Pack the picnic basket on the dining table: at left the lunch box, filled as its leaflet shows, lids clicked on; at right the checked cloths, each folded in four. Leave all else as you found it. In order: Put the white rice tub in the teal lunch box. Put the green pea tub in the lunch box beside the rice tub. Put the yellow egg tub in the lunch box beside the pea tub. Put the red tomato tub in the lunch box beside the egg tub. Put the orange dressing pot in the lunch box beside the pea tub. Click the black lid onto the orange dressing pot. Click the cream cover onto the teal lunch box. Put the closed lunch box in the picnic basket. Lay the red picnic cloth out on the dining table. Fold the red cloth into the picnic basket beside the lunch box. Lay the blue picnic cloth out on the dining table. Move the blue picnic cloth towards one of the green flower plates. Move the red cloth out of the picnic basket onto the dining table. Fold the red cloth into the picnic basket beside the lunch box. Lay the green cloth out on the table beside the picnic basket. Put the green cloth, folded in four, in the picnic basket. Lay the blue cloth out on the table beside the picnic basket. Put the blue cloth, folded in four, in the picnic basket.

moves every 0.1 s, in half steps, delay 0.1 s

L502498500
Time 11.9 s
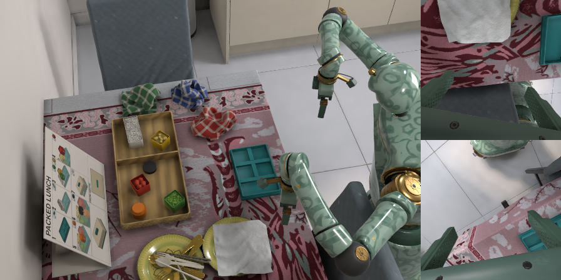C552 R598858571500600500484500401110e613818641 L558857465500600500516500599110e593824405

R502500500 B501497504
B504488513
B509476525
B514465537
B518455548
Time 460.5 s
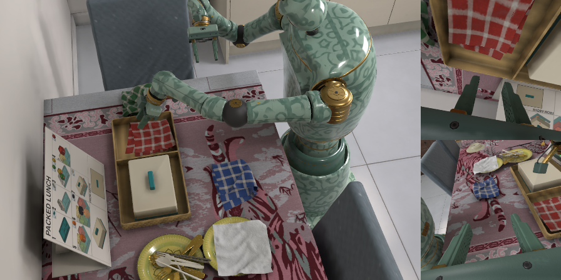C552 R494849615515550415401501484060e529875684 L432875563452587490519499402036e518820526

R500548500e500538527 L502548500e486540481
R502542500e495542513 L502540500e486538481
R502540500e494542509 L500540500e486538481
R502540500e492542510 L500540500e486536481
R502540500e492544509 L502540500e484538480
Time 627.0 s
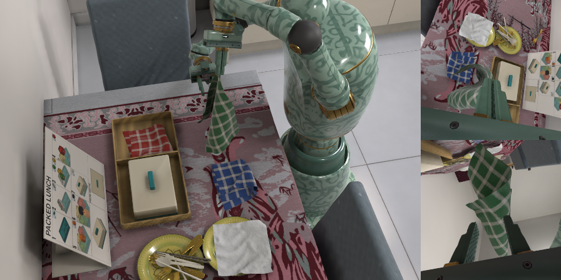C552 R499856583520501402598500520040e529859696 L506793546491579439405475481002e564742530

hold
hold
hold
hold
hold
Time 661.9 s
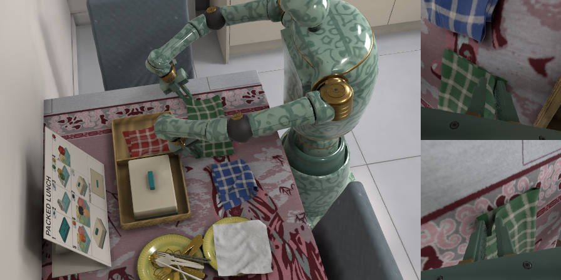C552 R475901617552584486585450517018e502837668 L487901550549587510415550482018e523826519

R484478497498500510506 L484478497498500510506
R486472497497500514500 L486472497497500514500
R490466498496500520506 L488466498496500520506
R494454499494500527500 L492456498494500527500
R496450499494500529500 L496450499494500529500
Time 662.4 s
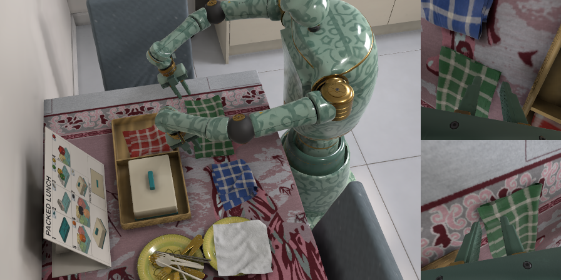C552 R472893617537591483592466519030e503833676 L483893549534594507408535481030e524818510

R498456500495500525500 L500456500495500525500
R498468500494500517500 L500468500496500518500
R500484500 L500482500498500510500
R502494500500500502500
hold
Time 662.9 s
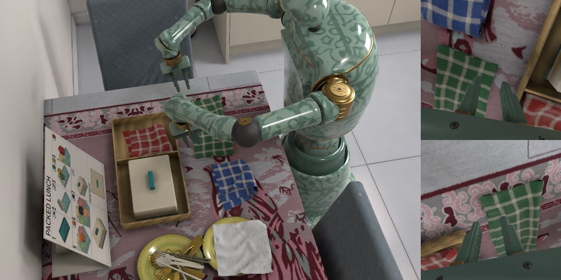C552 R471886616524595480596479520030e504830683 L483886549520598504404521480030e527812503

hold
R500500498500496500500 L505500503500496500500
R501500494500490502503 L510500508500490502503
R504500489502486502500 L516500512497484503500
R505502485501482504500 L521498515497480503505
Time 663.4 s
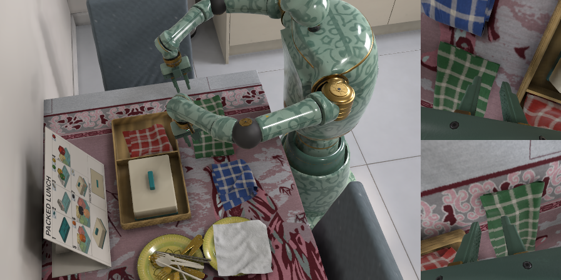C552 R471886615525595482595480525033e504830681 L485886551519598505406519474030e527813501

R504502482501476504500 L526498520497474505500
R504502480501470504503 L532498523495468505506
R505502478501470504500 L533498525495466505500
R505502478503470505500 L533500525494466507500
R505502478503470505500 L534500524496466507500e507512487
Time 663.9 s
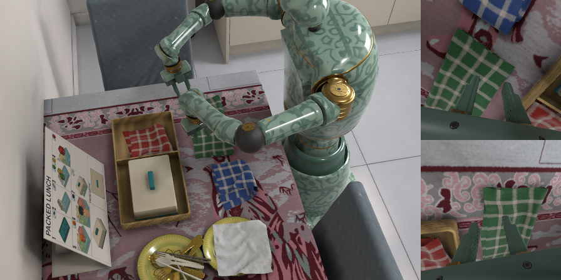C552 R472887610525596490586483549036e502831674 L493886556512599505416513447036e529813498

R505502478501468506503 L534498524497466505503e506514489
R505502478501468506500 L534498524495466505500
R505502478501470504500 L533500525494468507500
R505504478503470505500 L533500525494468507500
R505504478501470504503 L531500525495466505503
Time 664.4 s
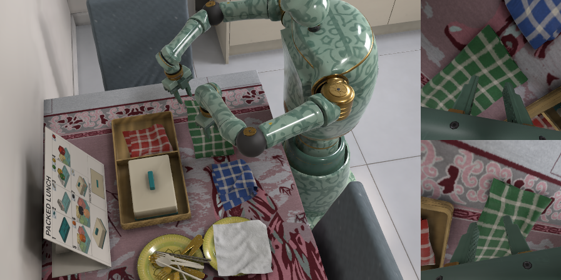C552 R473888604522597499569485571039e500831666 L501886563504600503436505424039e530816496

R505504478499468504500 L529502527497466505500
R505506477499468504500 L527504528496468507500
R507506475498468502500 L523506527498468508500
R507508475496468501503 L520508531501468506503
R507508475494468499500 L515512534501470506500
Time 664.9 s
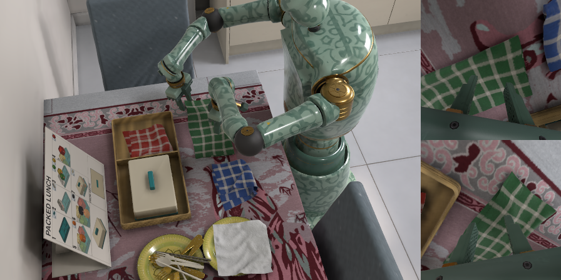C552 R474890598520598504544488589045e500834658 L508887570497600501462500408045e528819500

R507510475492466498500 L513514535501470506500
R509510475492466498500 L511514533500470508500
R510510473493468496504 L511514533500470508504
R508510473493468496500 L511514533500470508500
R507510475492466498500 L513514535501470506500
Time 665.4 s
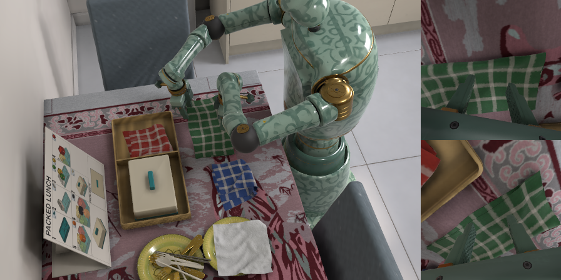C552 R476892590522597504515493599049e501837651 L511891579490600500489499401049e526825508

R509510475492466498500 L513514535501470506500
R509510475492468498500 L511514533502472509500
R509508477494472499500 L510512529500476508500
R506508481496476499500 L510510522501480506500
R505506487496482499500 L508506518501484504500
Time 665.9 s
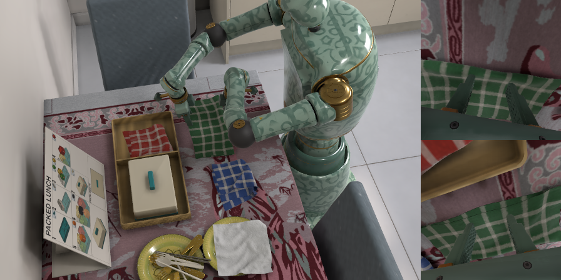C552 R478895584523597505486499599049e502840644 L514895587484599498514500401049e524830516

R504504489496488499500 L505504513502488502500e495498515
R501500494498494500500 L503502507500494502500
hold
L500498500500500500500
R502498500
R502500500 L502500500
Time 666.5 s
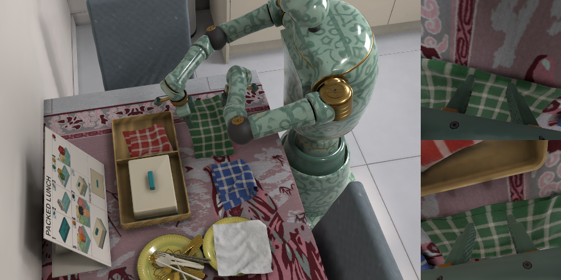C552 R478896583523597504480500598049e502841643 L515895589483599497520500402049e523829519

R504506501 L500508500
R504514499 L498514502
R506522499 L496522501
R508526500 L496528501
R508526500 L496526501
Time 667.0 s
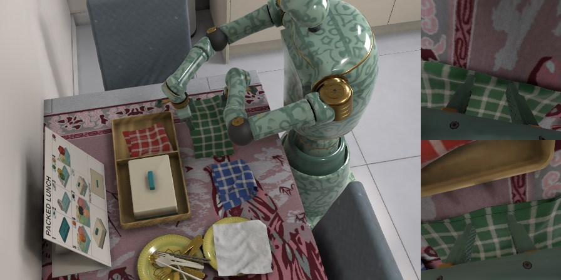C552 R479900583524597504481500598049e504843642 L514900589483599497520500402049e524832519

R506520499 L498520502e501504506
R506516499 L498516502e498496508
R506514501 L500514500e497494505
R504510501 L500510500
R502506500 L502510498
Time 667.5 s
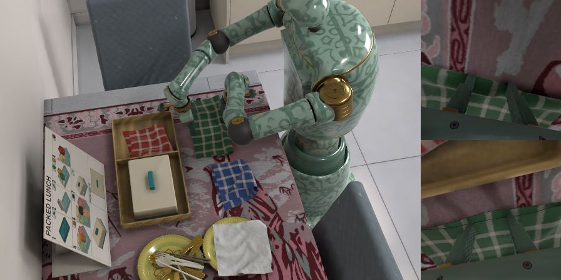C552 R480905583524597504481500598049e505846642 L513904589483598497519500402049e524832520

hold
R502500500 L502500500
hold
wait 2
R502502500 L500500500
R502504500 L500502500
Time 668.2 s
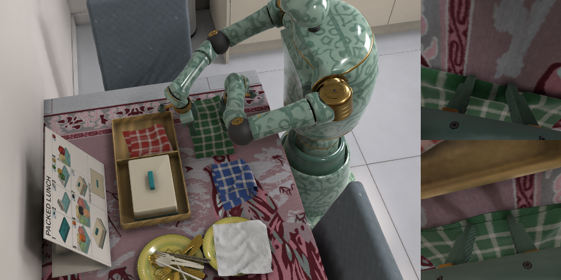C552 R481906583523597504480500598049e505846642 L513905589483599497519500402049e524833520

R502504500 L500504500
R502504498 L500504500
R502506500 L500504500
L500504500
hold
R502504500
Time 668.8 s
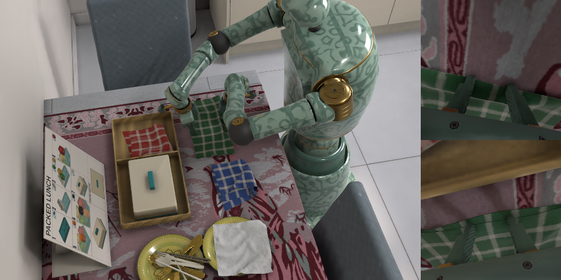C552 R481906583523597505480500598049e505846642 L513906589483599497519500402049e524833520

hold
hold
hold
R502504500500500498496 L500504500500500500496
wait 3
R502504498498502500496 L500504500500500500496
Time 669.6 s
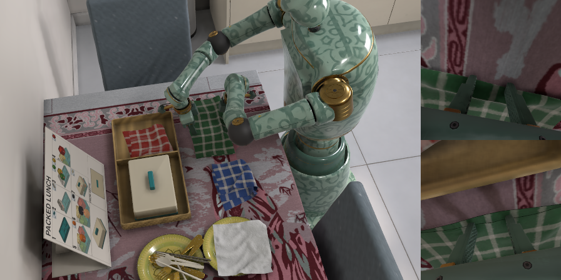C552 R481906583524597505480499598045e505846642 L513906589483599497519500402045e524833520

hold
L500502500
hold
R502504500500500500497 L500504498500500500497
hold
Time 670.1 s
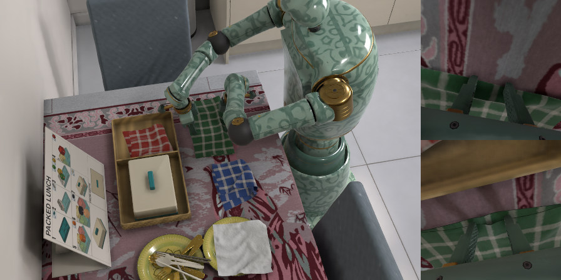C552 R481906583523597505481499598039e505846642 L513906589483599497519500402039e524833520

hold
hold
R502504498498500498495 L500504498500500500496
hold
hold
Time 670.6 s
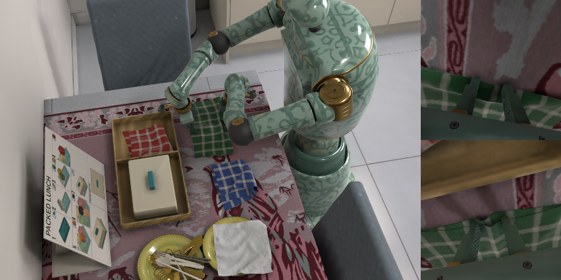C552 R481906583524597505481500598034e505846642 L513906589483599497519500402035e524833520

hold
R502504500500500500497 L500504500500500500496
R502504500500500500497
hold
L500502500
R502504498498500500495 L500502500500500500495
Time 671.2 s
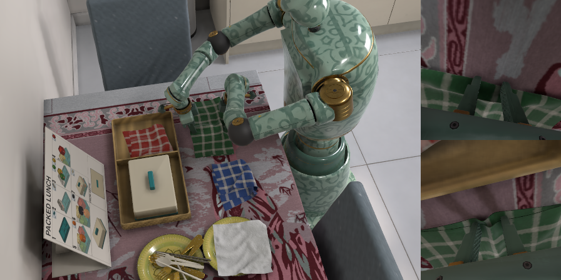C552 R481906583523597505481499598032e505846642 L513906589483599497519500402031e524833520

L500504500
hold
hold
R502506500500500498497 L500504500500498500497
R502504500500500498497
hold
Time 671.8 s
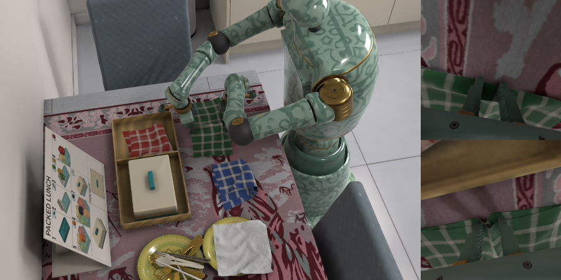C552 R481906583524597505481499598024e505846642 L513906589483598497520500402024e524833520

hold
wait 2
L502492498
L505486497498500500519
L501484494
L500488492500502500513
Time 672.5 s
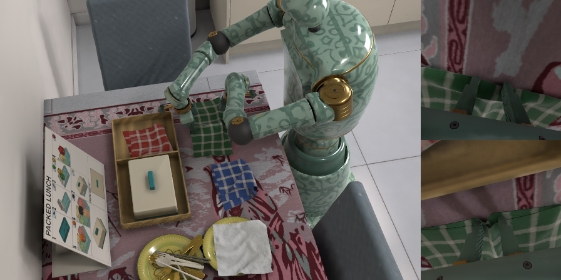C552 R481906583524597505481500598024e505846642 L513904589483598496520500402043e523831520

L496498491
L495506495
L497512497
L496512499
L498508500
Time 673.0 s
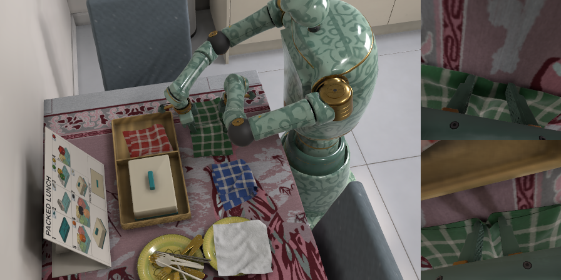C552 R481906583524597505481500598024e505846642 L512905587483598496519500402048e524832519

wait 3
L500500500
L500504500
L500506500
L498508500
hold
hold
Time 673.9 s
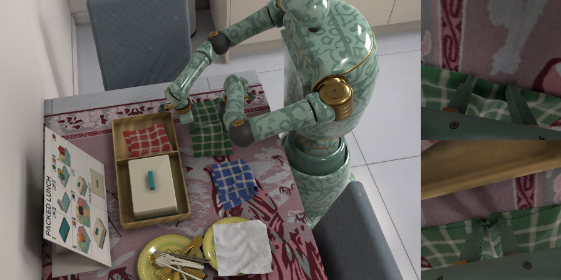C552 R481906583524597505481499598024e505846642 L512906587483598497519500402048e524833518

L500506500
hold
hold
hold
L500506500498500500495
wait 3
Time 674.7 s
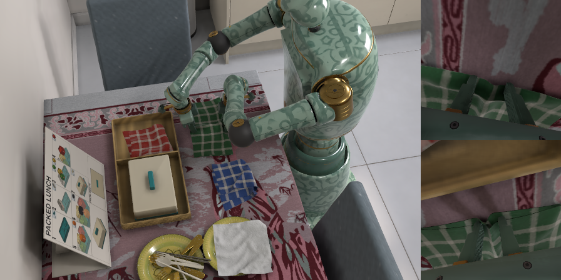C552 R481906583524597505481500598024e505846642 L512906588483598497519501402043e524833519

L500506498498500500496
hold
hold
hold
L501508496498500498496
hold
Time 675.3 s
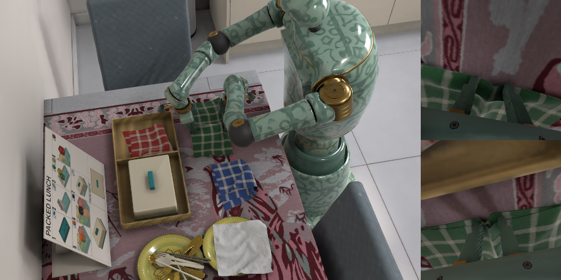C552 R481906583524597505481500598024e505846642 L512906588483598497519501402036e524833519

L501506496498498500500
hold
L501508496498500500495
hold
hold
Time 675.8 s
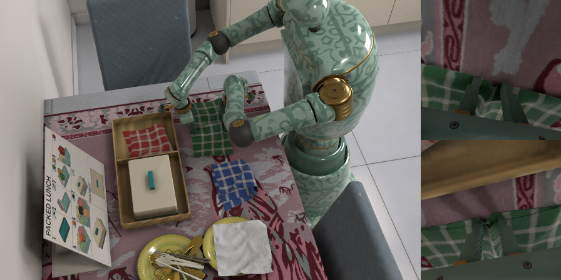C552 R481906583524597505481500598024e505846642 L512906588483599498519501402031e524833518

L501506496
L501506496496500499496
hold
L501508496
hold
L501508496498500500496
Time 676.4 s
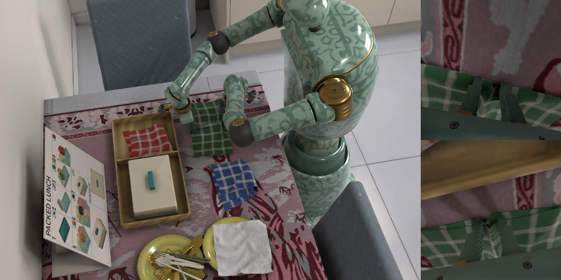C552 R481906583524597505481500598024e505846642 L512906588483599497519501402027e524833519

hold
hold
L501506496
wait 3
R502506500500500500495 L501506496498500500495
hold
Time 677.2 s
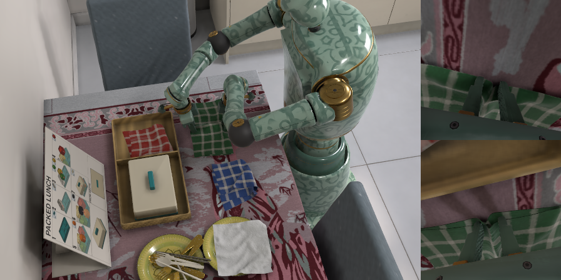C552 R481906583524597505481500598023e505846642 L512906588483598497519501402024e524833519

hold
hold
R502506498498500500496 L501506496498498498496
hold
L501506496498500500500
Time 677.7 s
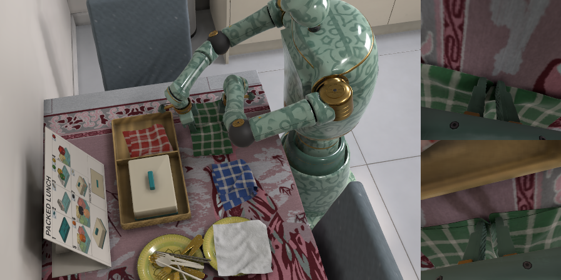C552 R481906583523597504481500598016e505847642 L512906588483599498520501402016e524833519

hold
R502504500500500498495 L501506496498500500495
hold
R502506498500500500500
hold
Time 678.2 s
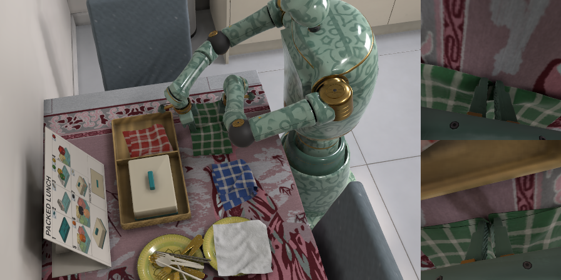C552 R481906583524597505481500598011e505846642 L512906588483599498519501402011e524833519

R502506498500500500497 L501504496498500500497
hold
L500506498
R502504500
R502504500498500500497 L500506498498500500497
R502506500
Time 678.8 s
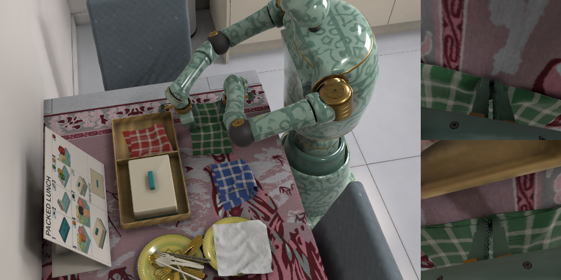C552 R481906583523597505481500598004e505847642 L512906588483598497519500402003e524833519

R502506500500500498503 L500506498500500500504
R500500500500500500500 L500500500
hold
hold
hold
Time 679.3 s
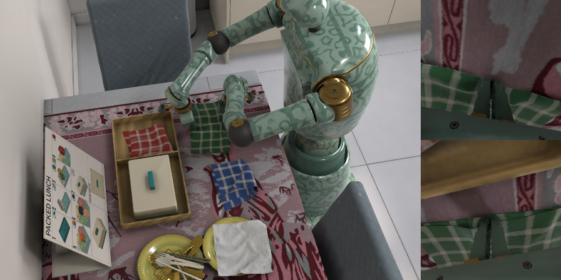C552 R481906583523597504481500598005e505847643 L512906588483598497519500402005e524833519

hold
L500500500500500500495
hold
hold
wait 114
R500500500500500500505
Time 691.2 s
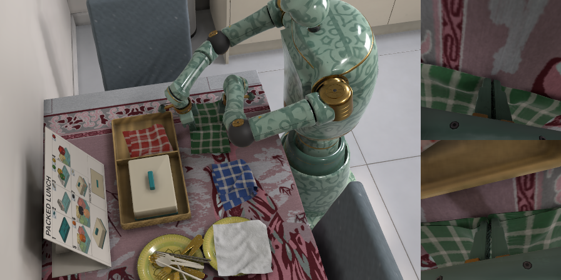C552 R481906583523597504481500598005e505847643 L512906587483598497519500402002e524833519

hold
R502500500500500500495
R502502500
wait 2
R500504500
R502504500500500500490
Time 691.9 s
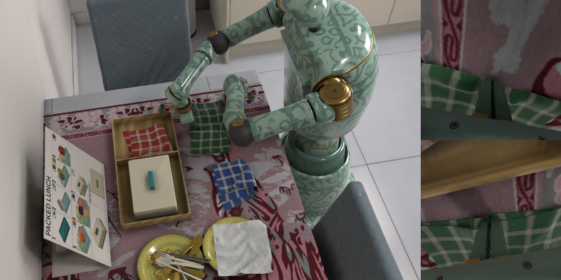C552 R481906583523597504481500598003e505847642 L512906588483598497519500402002e524833519

hold
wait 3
R500498500 L500496500
R500494500500502500500 L500492500500502500500
R500486500 L502484500
R502478500500502500500 L502478502498502500500
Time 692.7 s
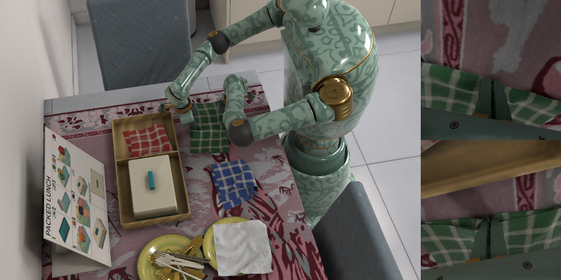C552 R481905583523597504482500598003e505846643 L512905587483598497518500402002e524831518

R502468500502504498500 L502470502498502500500
R500462500 L500464500500504500500
R500456500 L500458500
R502454500500502500500 L500454500
R502450500 L502452500
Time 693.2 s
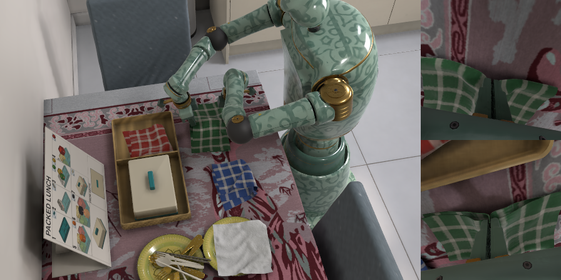C552 R481896583524597504484500599003e502841644 L512896588483598497516500401002e523825518

R500448500 L502448500
R502448498 L502448500
R502448500 L500448502
R502446500 L502448502
R500446500 L502446500
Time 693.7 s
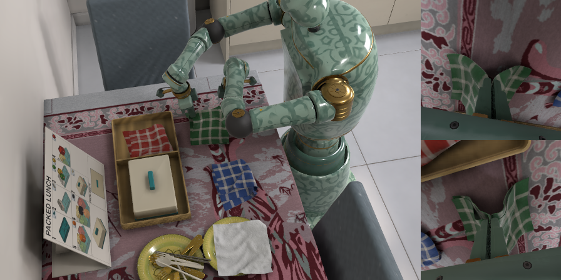C552 R481882583524597504484500599003e499832646 L512882588483598497516500401002e522816517

R502446498 L502446500
R502448500 L500448500
R502454500 L500456500
R500462500 L502464500
R500472500 L502472500
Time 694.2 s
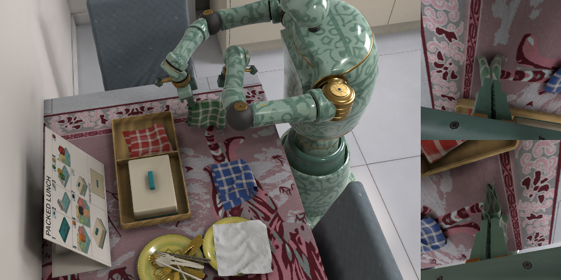C552 R481869583524597504484500599003e497823646 L512869588483598497516500401002e522808517

R502480500 L500480500
R502488500 L500488500
hold
hold
hold
